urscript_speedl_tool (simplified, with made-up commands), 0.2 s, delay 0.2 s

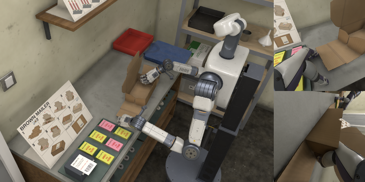R 119 1323 1487, -63 66 41, -48 9 -87, 0, tips 14 42 122, 21 55 124, 3 55 124, -12 55 121, -27 55 109. L 23 1324 1084, 20 89 40, 88 2 -48, 93, tips 15 6 124, 18 -102 125, 4 -101 126, -13 -101 121, -28 -100 105. Base. Camera 1346, 4 69 72, 100 -5 0

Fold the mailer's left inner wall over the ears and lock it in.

right: speedl(in_tool([0.000, 0.000, 0.000, 0.00, 0.00, 0.00]), a=5)
right: rq_move(254)
right: set_thumb([0.000, 0.000, 0.000])
right: set_index([0.000, 0.000, 0.000])
right: set_middle([0.000, 0.000, 0.000])
right: set_ring([0.000, 0.000, 0.000])
right: set_little([0.000, 0.000, 0.000])
left: speedl(in_tool([0.072, -0.009, -0.013, 0.17, 0.97, 0.03]), a=5)
left: rq_move(14)
left: set_thumb([0.000, 0.000, 0.000])
left: set_index([0.006, 0.004, 0.001])
left: set_middle([0.000, 0.000, 0.000])
left: set_ring([0.000, 0.000, 0.000])
left: set_little([0.000, 0.000, 0.000])
set_base([0.000, 0.000, 0.00])
